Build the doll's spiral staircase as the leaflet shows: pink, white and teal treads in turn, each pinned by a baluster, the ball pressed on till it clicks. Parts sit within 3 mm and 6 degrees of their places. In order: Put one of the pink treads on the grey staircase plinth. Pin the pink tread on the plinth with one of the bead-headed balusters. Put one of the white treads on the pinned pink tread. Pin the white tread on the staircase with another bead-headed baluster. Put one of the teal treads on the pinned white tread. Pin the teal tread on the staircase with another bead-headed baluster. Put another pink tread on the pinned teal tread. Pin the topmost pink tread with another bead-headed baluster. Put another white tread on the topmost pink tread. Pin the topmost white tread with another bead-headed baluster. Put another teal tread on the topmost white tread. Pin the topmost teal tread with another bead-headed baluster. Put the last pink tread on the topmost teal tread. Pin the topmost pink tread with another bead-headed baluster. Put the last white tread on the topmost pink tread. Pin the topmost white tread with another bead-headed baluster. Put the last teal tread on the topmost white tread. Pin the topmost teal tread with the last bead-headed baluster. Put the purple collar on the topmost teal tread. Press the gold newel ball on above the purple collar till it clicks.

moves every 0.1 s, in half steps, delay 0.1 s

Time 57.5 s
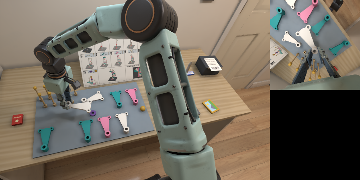C551 R444661357499600501478501402025e511547328

R607444524499520498500
R605446523499520498500
R607444526499520498500e573458467
R607444526499520498500
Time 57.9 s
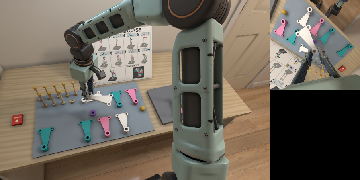C551 R468649362499600501463501407025e528534321

R609444526498520499500
R605444525498518499500
R607444526499518498500
R605446525499520498500
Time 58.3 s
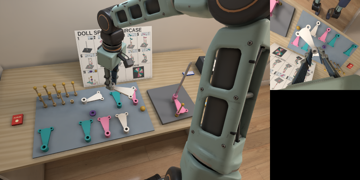C551 R489638367499600500451500413025e542526312

R607446526501520498500e540478457
R609444526501520498500
R607444526498520499500
R605446525498520499500
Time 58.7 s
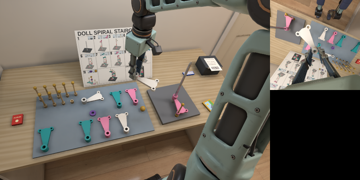C551 R512626372500600501439500421025e551520302

R607446524501520498500
R609446525501520498500
R607446524498520499500
R603450525498518499500e530506497
